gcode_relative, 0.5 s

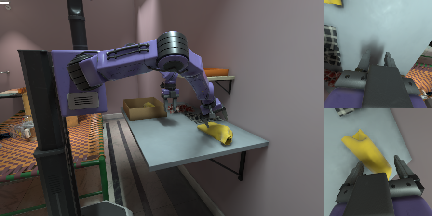R 659 -196 890, 54 20 -82, 80 -40 44, 90. L 499 29 912, 0 0 -100, -100 5 0, 43. Base. Camera 82 -882 1191, 36 90 -26, 93 -37 -1

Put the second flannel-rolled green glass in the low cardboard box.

T1 G91 G1 X-2.4 Y-1.1 Z-16.2 A-6.9 B-1.8 C16.8 S92.8
